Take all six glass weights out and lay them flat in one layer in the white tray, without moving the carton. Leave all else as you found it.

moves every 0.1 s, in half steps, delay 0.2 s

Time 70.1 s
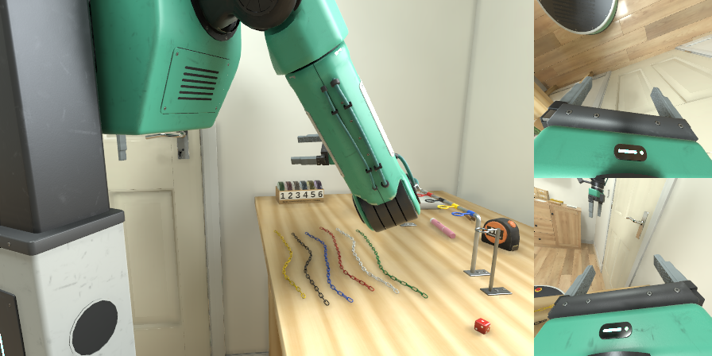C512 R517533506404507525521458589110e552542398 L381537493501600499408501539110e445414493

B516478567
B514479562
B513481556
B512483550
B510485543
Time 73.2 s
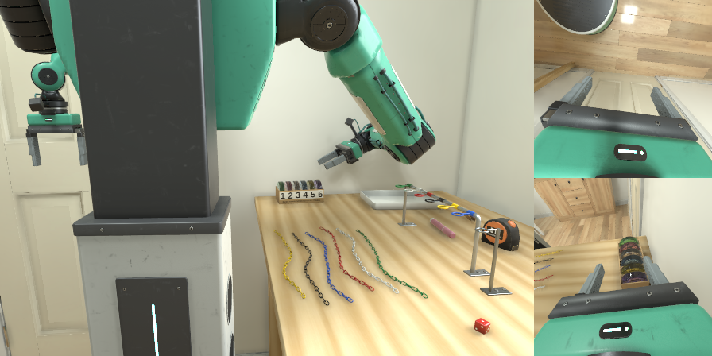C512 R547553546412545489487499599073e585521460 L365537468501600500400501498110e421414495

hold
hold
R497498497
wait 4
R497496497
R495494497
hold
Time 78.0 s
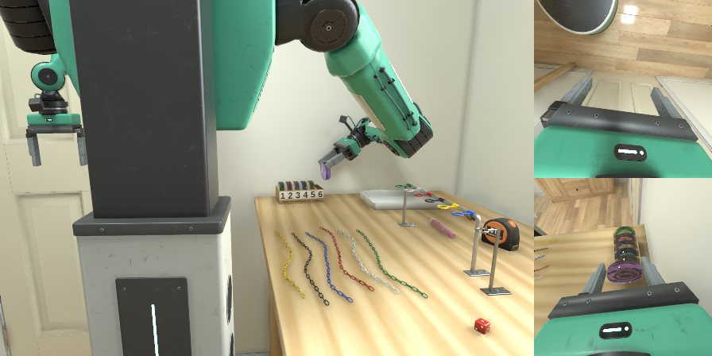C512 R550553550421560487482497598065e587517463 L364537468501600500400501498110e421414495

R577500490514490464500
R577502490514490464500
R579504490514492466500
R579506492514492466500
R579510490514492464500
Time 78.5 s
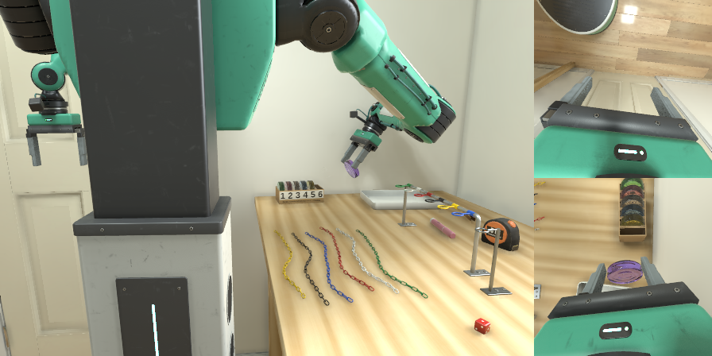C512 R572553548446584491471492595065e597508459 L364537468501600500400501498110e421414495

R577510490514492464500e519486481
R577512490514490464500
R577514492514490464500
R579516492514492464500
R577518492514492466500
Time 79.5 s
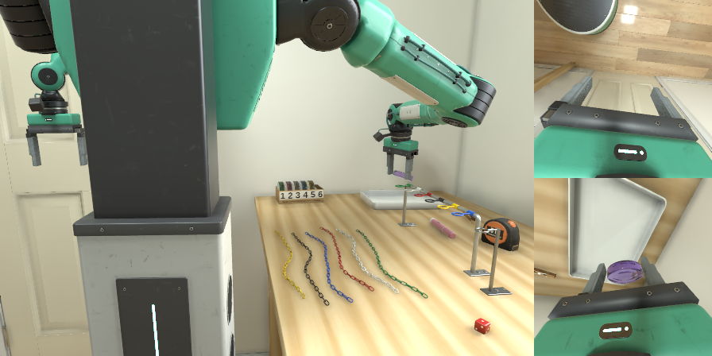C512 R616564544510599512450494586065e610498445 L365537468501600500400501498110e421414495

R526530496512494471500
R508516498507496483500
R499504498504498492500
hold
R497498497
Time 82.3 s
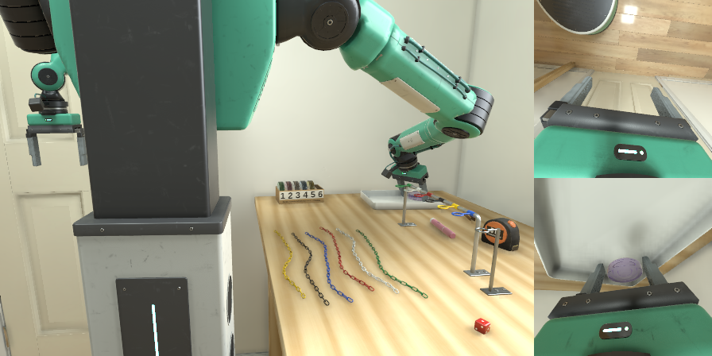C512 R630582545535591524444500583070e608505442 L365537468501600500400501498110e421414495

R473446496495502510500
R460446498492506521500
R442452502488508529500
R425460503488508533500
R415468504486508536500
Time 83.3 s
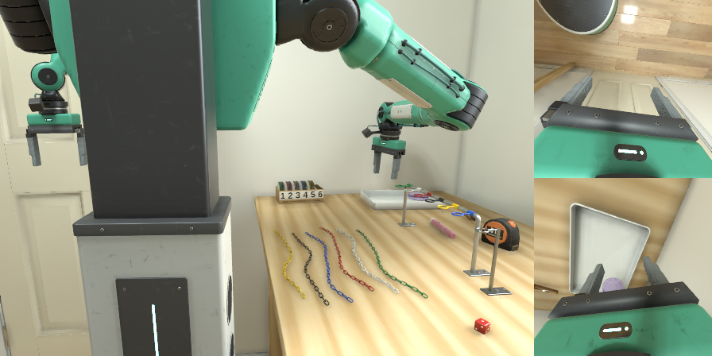C512 R600562545493600505456492589073e607501448 L364537468501600500400501498110e421414495

R413486503486508536500
R413488504486510536500
R413490504486510534500
R411490503488508533500
R413492503488508535500
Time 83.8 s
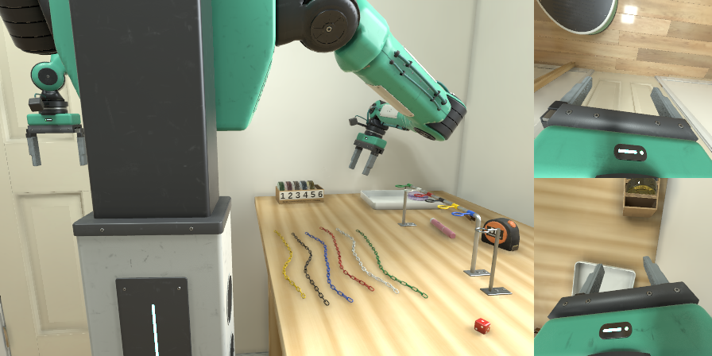C512 R576559547460592495467491594073e600507456 L364537468501600500400501498110e421414495

R413496504486508536500e457534522
R415500504486508536500e453536523
R415500504488510535500e455536518
R418504505488510535500
R425510503488508533500
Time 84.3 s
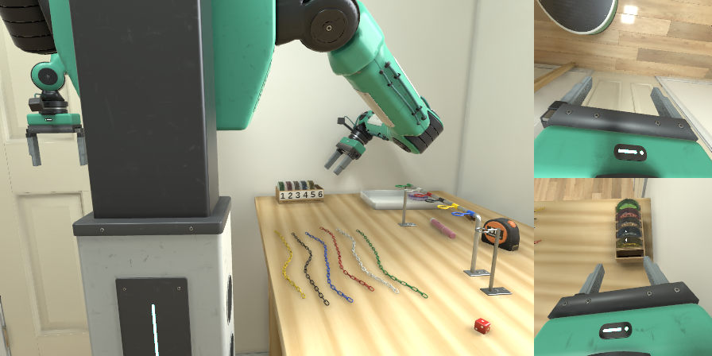C512 R552558549432572489477494597073e590515461 L364537468501600500400501498110e421414495

R444514503487508531500
R463516501490508528500
R479510500495504518500
R493504498498502507500
hold
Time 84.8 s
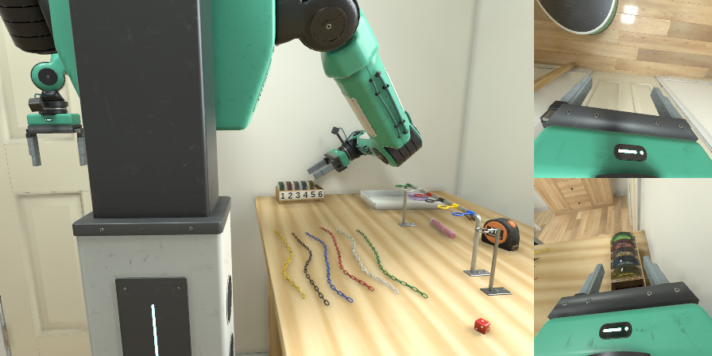C512 R537562550413548488486499599073e580523464 L364537468501600500400501498110e421414495

hold
hold
R491518497
R484536497
R489534497
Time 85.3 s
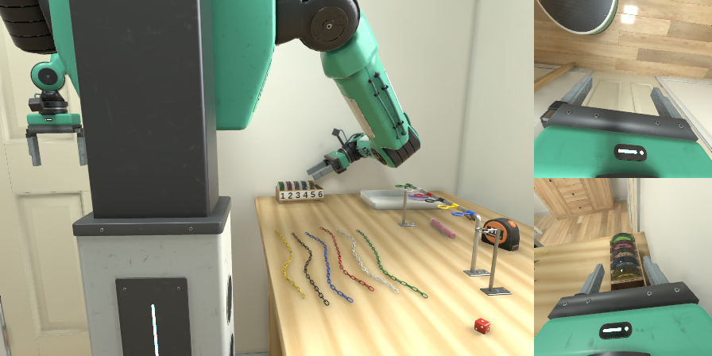C512 R537563550412547488487500599073e579524464 L364537468501600500400501498110e421414495

R495524497
R499514498
R499506498
hold
hold
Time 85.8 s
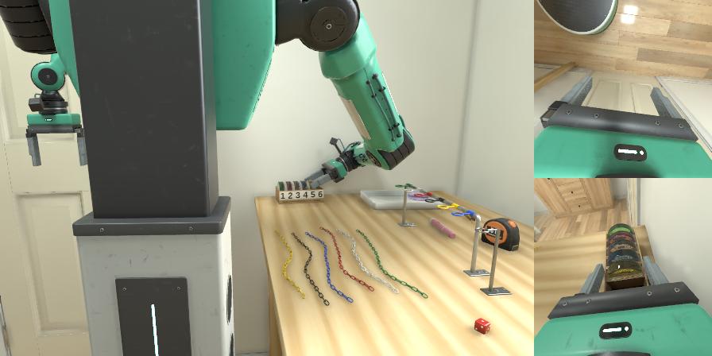C512 R535570550412547488487500599073e576526465 L364537468501600500400501498110e421414495

R497498499500500500460
R499498496500500500460
R499498496500500500460
R499498498500500500490
R497496499500500500490
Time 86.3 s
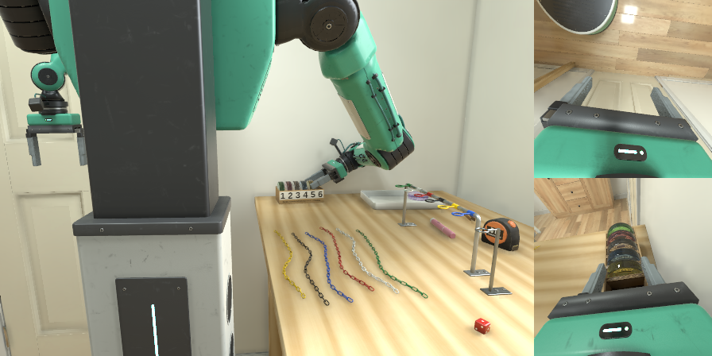C512 R535571550412547488486500599065e575526465 L364537468501600500400501498110e421414495

R497496499499500498490
hold
hold
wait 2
R499488496
R499476496
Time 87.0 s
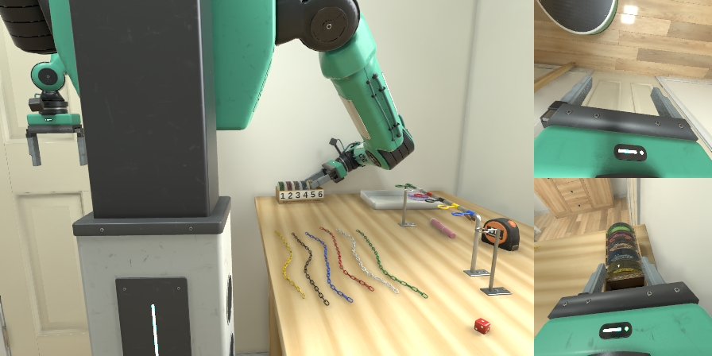C512 R535571550413547488486500599065e575525465 L364537468501600500400501498110e421414495

R499462498
R499452498
R499444498
R501442496502500499500
R520450491503500489500
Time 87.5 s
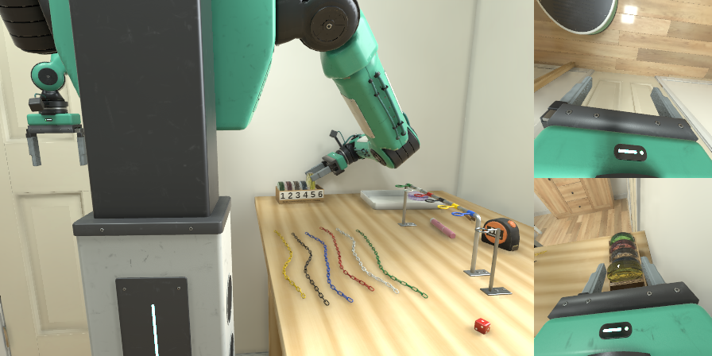C512 R535562550413548488487500599065e578524464 L365537468501600500400501498110e421414495

R542464487503502478500
R562478483503502470500e539476483
R575490478504500465500
R581496478504500465500
R581498478503502463500
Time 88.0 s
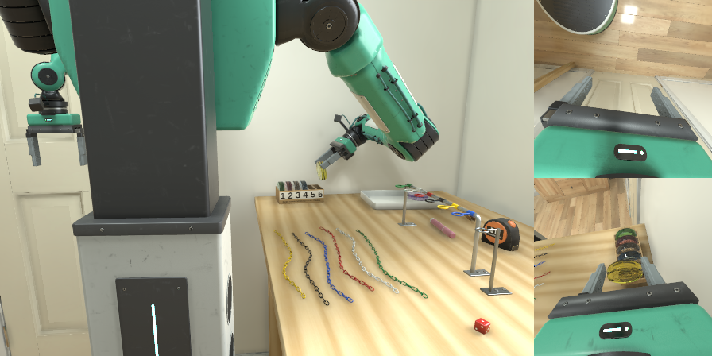C512 R546553547423563490487500599065e587519460 L365537468501600500400501498110e421414495

R581502478505502463500
R581504476505500463500
R581506478503500463500
R581508478503500463500
R581510478505500463500
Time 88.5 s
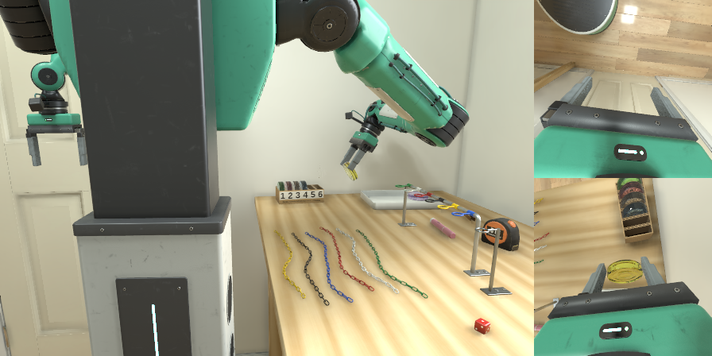C512 R569554542449586494488501599065e600510452 L365537468501600500400501498110e421414495

R581512478505502463500
R581514478505502463500e520482477
R581516476505500463500e516486478
R581518478504502461500
R579520479502502461500
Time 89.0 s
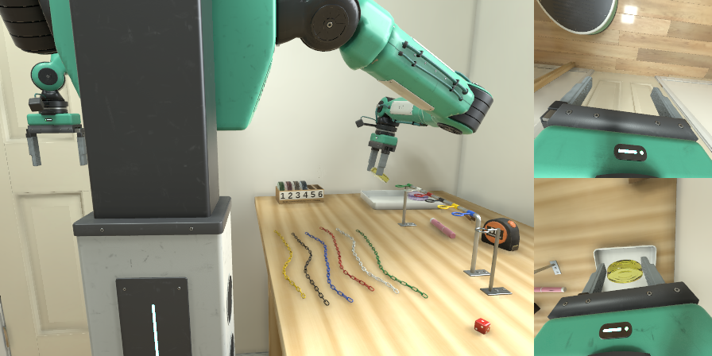C512 R592559536482598498489500599065e608502445 L365537468501600500400501498110e421414495

R579522479503502463500
R577526480505500463500
R574532481505500463500
R564536482505502463500
R546534487504502465500
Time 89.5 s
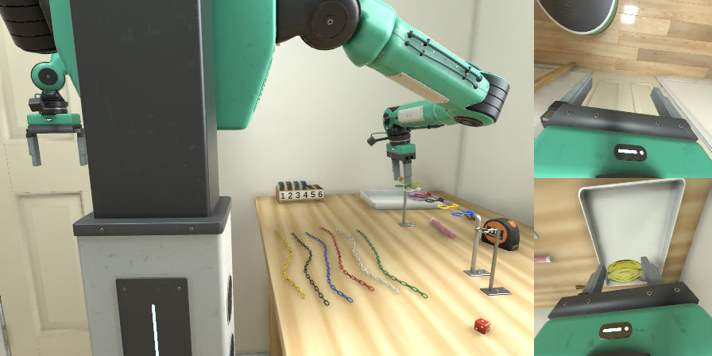C512 R615566531518598501490501599065e612498439 L365537468501600500400501498110e421414495

R527530492503500470500
R510520497502500480500
R501506497
hold
R497496497502500499500
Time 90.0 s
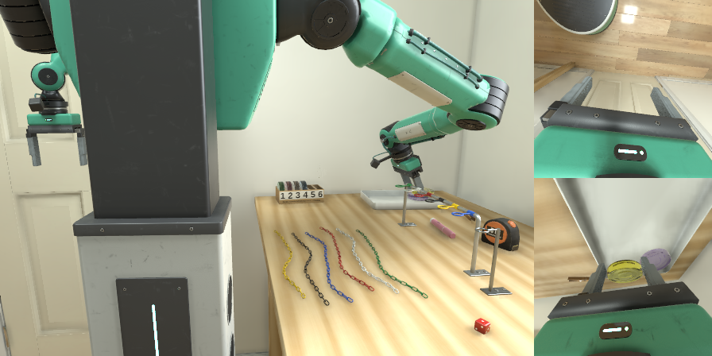C512 R624575529542591504491500600065e612500437 L364537468501600500400501498110e421414495

hold
hold
hold
R500512500499500498500
R504528499
R508530498
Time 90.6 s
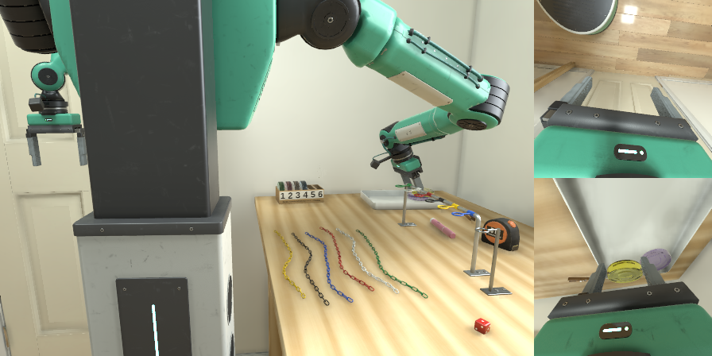C512 R624575529542591504491500600065e612500437 L365537468501600500400501498110e421414495

R508522499
R508514498
R504506499
R501500497
R499500498500500500510
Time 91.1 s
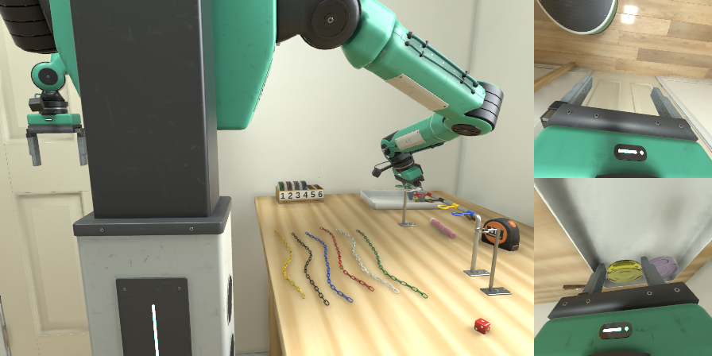C512 R627582529542591504491500600065e610503438 L365537468501600500400501498110e421414495

R497498499500500500504
hold
hold
hold
hold
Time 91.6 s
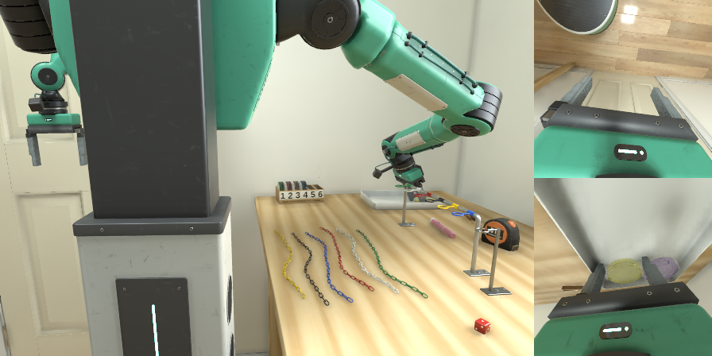C512 R627583529542591504491500600069e610503439 L364537468501600500400501498110e421414495

R497488497
R495478497
R489462497
R482450497501500502504
R473444500499500511500
R458448507497500522500
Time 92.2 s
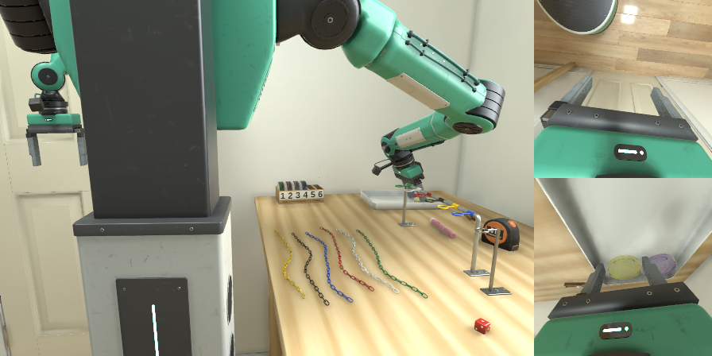C512 R626579529542591504491500600069e611501438 L365537468501600500400501498110e421414495

R438454511495500531500e495502512
R423462514497500537500
R412468515495498537500
R411472516495498537500
R409478516495498537500
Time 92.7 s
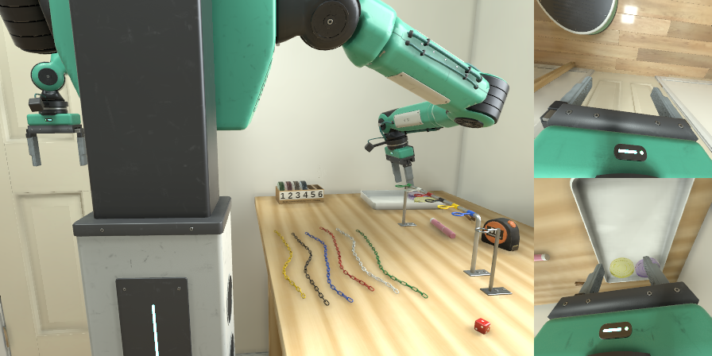C512 R612566531521598502491500600073e612499439 L364537468501600500400501498110e421414495

R411480518497500537500
R411484518497500537500
R411486518495500537500
R411486518496498539500e466534532
R409488516498498539500e464538530
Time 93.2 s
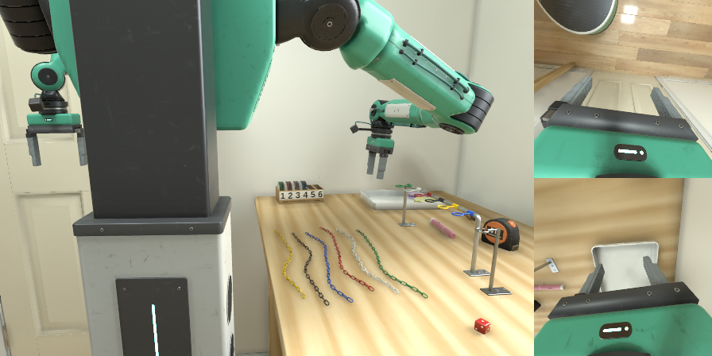C512 R588561537486599498489501599073e607503445 L364537468501600500400501498110e421414495

R411492516497500537500
R411492518495500537500
R411492518495498537500
R411496516497498537500
R411498516497500537500
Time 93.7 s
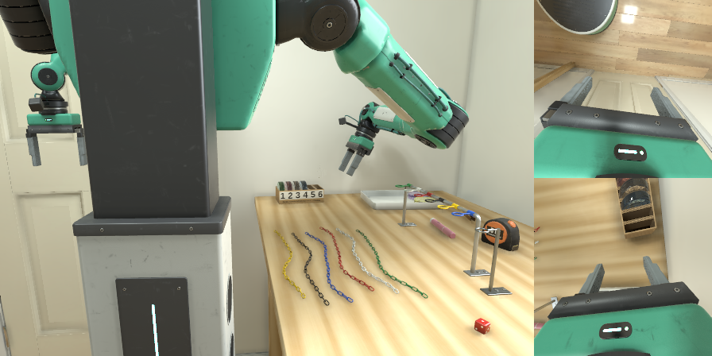C512 R563558542452587493488501599073e598512453 L364537468501600500400501498110e421414495

R411500518497500537500
R417506516497500537500
R423510516497500537500
R440514511496500533500
R460516506496498528500
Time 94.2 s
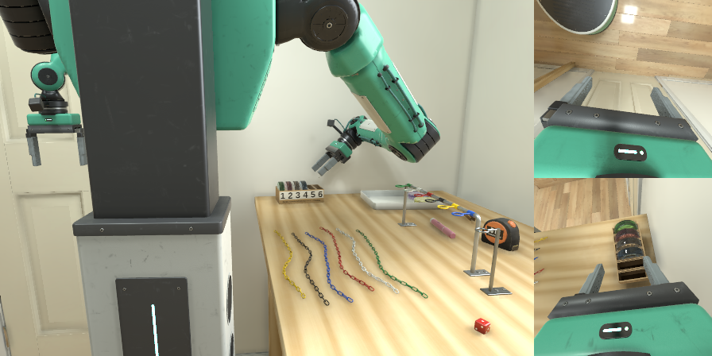C512 R539559547425565490487500599073e586521459 L364537468501600500400501498110e421414495

R480512502499500517500
R494504500500500506500
R499500496501500502500
hold
hold
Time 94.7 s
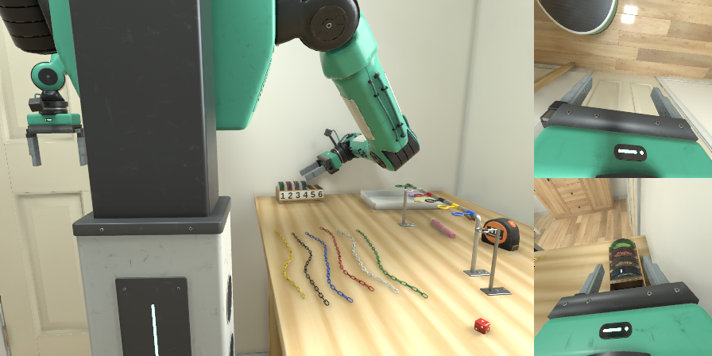C512 R530563549413547488487500599073e577526463 L364537468501600500400501498110e421414495

hold
R493514498
R486532496500498500500
R488534495
R495524497
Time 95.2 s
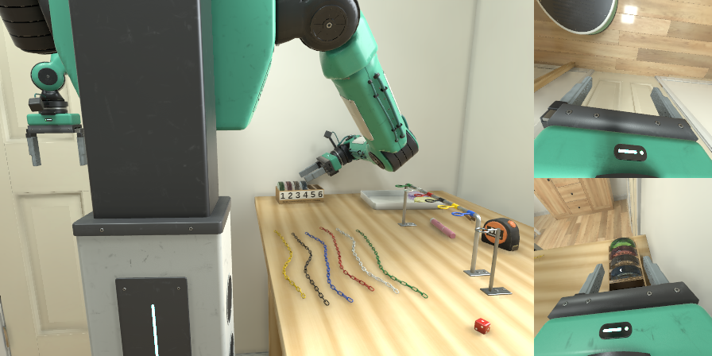C512 R529565549413547488486500599073e577526463 L364537468501600500400501498110e421414495

R497514499
R499506498
R499502498
hold
hold
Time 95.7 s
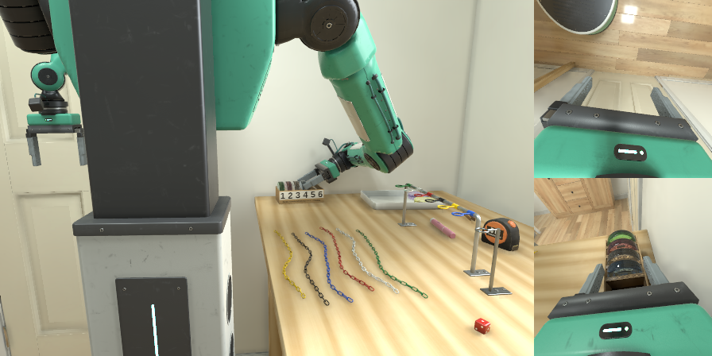C512 R529571549413547488486500599073e574527464 L364537468501600500400501498110e421414495

R497496499500500500460
R497496499500500500460
R499498496500500500460
R499498496500500500490e492504502
R499498498500500500490e490504503
R497498499500500500490e493500504
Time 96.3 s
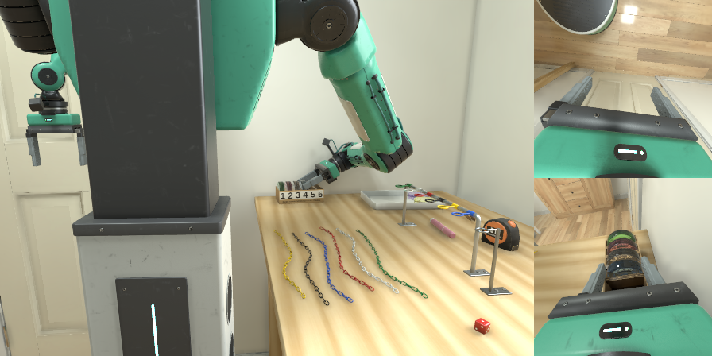C512 R528571549413547487486500599065e574527464 L364537468501600500400501498110e421414495

hold
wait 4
R499488498
R499476496
R499462496
R499452496
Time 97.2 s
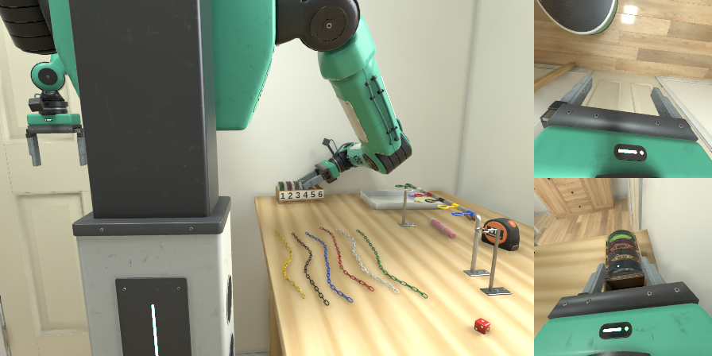C512 R528570549413547487486500599065e574528464 L364537468501600500400501498110e421414495

R497444499
R501442497501500497500
R518450496505498488500
R538464494508494479500
R557478494512492471500
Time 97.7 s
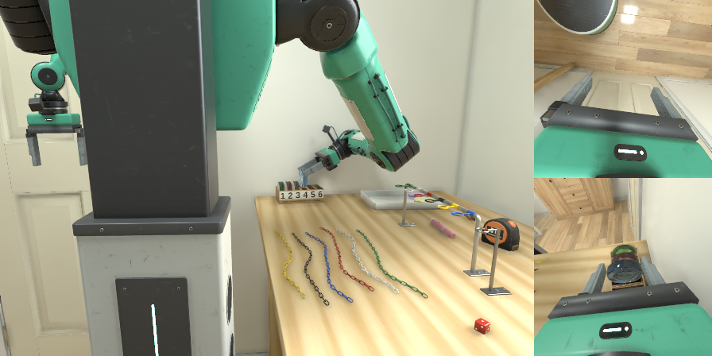C512 R529558549413548488486500599065e578526462 L364537468501600500400501498110e421414495

R569488493513492469500
R575494491512492467500
R575498493514490464500
R575502493514490464500e525474494
R573504492512492465500
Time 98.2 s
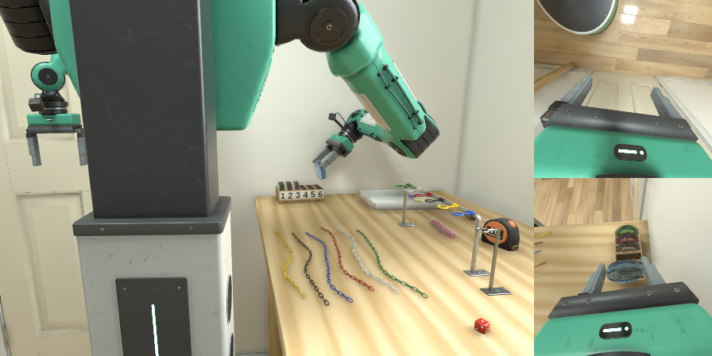C512 R545553548430570489479494598065e589517461 L365537468501600500400501498110e421414495

R573508493512492465500
R575508493514490464500
R575510493514490466500
R575510493514492466500
R575514493514492464500
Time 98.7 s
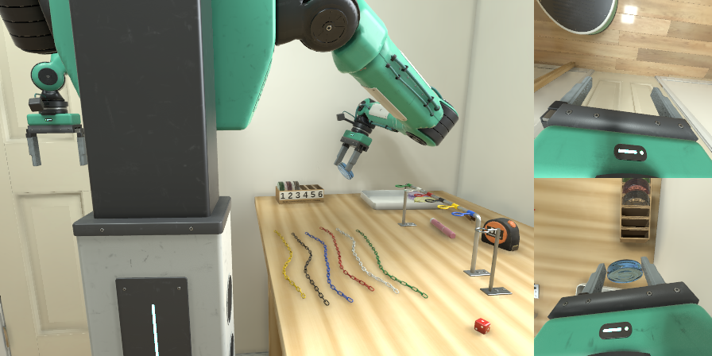C512 R566556546458591494467492594065e597509457 L364537468501600500400501498110e421414495

R573516493514492464500
R573518492514492464500
R573520492514490464500
R573522493514490464500
R572526494514492464500e510500478
